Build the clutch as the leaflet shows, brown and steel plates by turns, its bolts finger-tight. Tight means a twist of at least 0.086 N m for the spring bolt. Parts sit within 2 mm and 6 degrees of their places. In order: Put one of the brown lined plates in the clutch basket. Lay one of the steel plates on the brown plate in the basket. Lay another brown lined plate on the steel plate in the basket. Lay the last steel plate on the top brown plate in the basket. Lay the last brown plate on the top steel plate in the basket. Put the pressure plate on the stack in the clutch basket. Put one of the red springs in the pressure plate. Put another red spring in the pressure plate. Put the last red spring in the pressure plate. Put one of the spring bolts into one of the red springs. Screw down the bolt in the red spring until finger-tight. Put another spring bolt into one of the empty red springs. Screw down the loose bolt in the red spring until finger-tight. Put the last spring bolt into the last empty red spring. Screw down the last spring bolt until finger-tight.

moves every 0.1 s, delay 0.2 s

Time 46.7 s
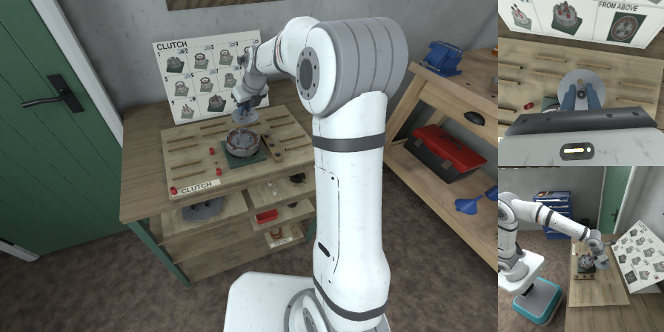C549 R495617417477591534583500555020e531528311

R498492456500510500500
R499501464500508500500
R499511478500505500500
R499516488500503500500
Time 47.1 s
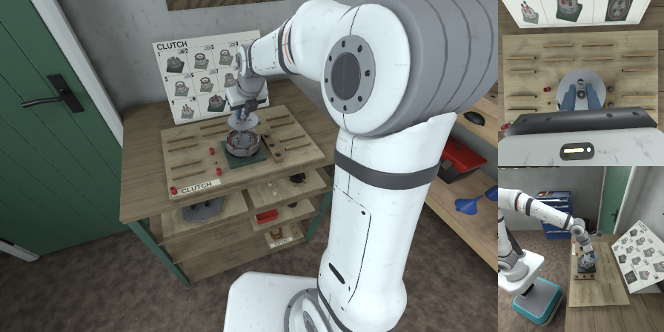C549 R495607396484591538592500540020e533520293

R499513496
R500507499
hold
hold
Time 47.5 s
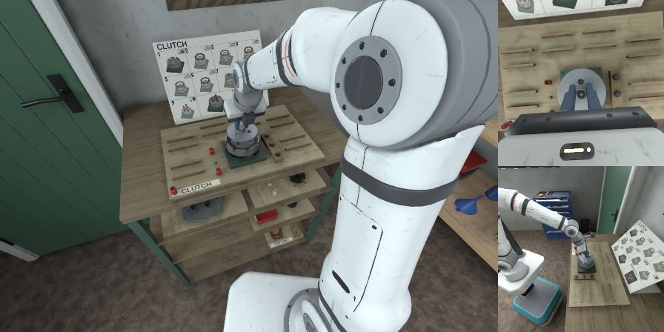C549 R494612389486591538594500535020e533519289

hold
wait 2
R500504500
R500509500
R500512500
